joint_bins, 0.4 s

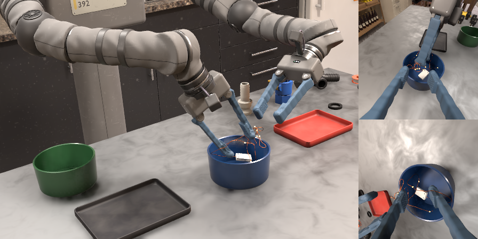R joints 76 12 -79 49 -110 74 -158, 725 3 891, 18 45 -87, -13 -87 -48, 47. L joints 58 20 -36 47 124 -88 -55, 723 101 929, 17 -85 -50, -99 -14 -8, 42. Camera 1473 -610 1380, -78 48 -41, 56 83 -7

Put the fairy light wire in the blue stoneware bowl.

128 128 128 128 128 128 128 96 129 118 127 118 122 134 121 81
